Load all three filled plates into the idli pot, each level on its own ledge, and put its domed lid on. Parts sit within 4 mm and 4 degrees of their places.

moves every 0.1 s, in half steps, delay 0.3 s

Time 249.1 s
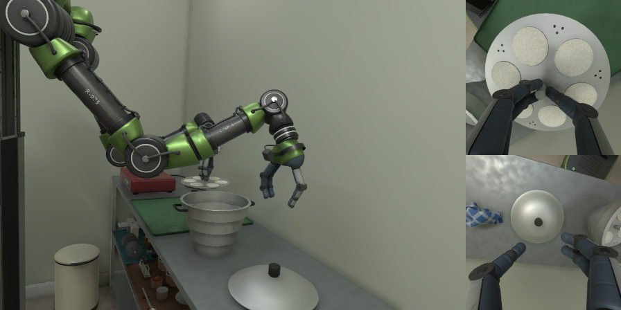C508 R534551445493600506430491571055t500463646i512536647m488536647e448529440 L476566576497600493537508593005t500511645i512491647m488488646e394544544

L529484363498532499500
L528494360498530499500
L530500359500528500500
L530500359500526500500
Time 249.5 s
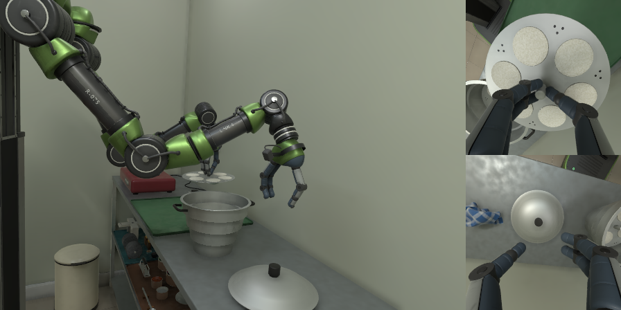C508 R534551445493600506430491571055t500463646i512536647m488536647e448529440 L481558555495600493554508584005t500511645i512491647m488488646e398542538

L528500360500524500500
L527502366497522501500
L523500383498518499500
L518500408498512499500
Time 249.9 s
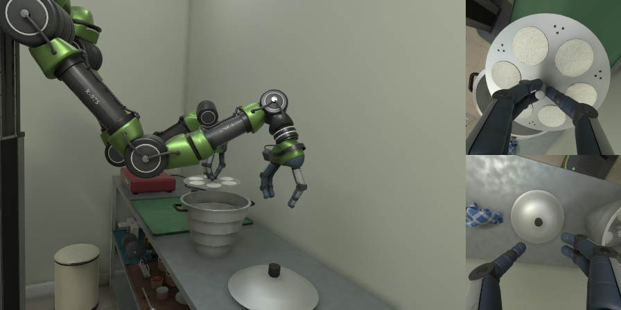C508 R534551445493600506430491571055t500463646i512536647m488536647e448529440 L486557531494600495568508573005t500511645i512491647m488488646e401541530

L511498440498508499500
L503498471
L499496490
Lm500509496
